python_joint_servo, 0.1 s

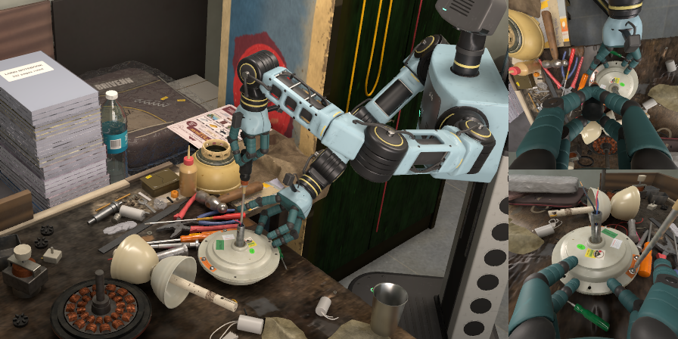R joints 42 -14 -68 75 3 -50 126, 492 276 73, 61 62 -49, 71 -70 0, 97, tips 19 -28 131, 19 85 120, -19 28 131, -19 -28 131. L joints 105 41 -86 76 97 -103 -14, 550 241 250, 5 -2 -100, -64 77 -5, 0, tips 19 3 129, 19 -6 131, -19 -4 131, -19 5 130. Torso joints 494. Camera 524 1727 1172, 0 -84 -54, -100 -5 7
right.servo_j([0.734, -0.247, -1.185, 1.315, 0.050, -0.876, 2.197])
right.gripper.move(0.097)
right.move_thumb(0.019, -0.028, 0.131)
right.move_index(0.019, 0.085, 0.120)
right.move_middle(-0.019, 0.028, 0.131)
right.move_ring(-0.019, -0.028, 0.131)
left.servo_j([1.834, 0.714, -1.502, 1.318, 1.700, -1.800, -0.253])
left.gripper.move(0.000)
left.move_thumb(0.019, 0.003, 0.129)
left.move_index(0.019, -0.006, 0.131)
left.move_middle(-0.019, -0.004, 0.131)
left.move_ring(-0.019, 0.005, 0.130)
torso.move(0.494)

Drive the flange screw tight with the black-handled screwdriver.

right.servo_j([0.733, -0.250, -1.188, 1.299, 0.053, -0.870, 2.196])
right.gripper.move(0.098)
right.move_index(0.019, 0.086, 0.120)
right.move_middle(-0.019, 0.027, 0.131)
right.move_ring(-0.019, -0.031, 0.132)
left.servo_j([1.843, 0.706, -1.510, 1.320, 1.685, -1.804, 0.207])
left.move_thumb(0.018, -0.026, 0.108)
left.move_index(0.019, 0.036, 0.091)
left.move_middle(-0.019, 0.038, 0.090)
left.move_ring(-0.019, -0.036, 0.091)
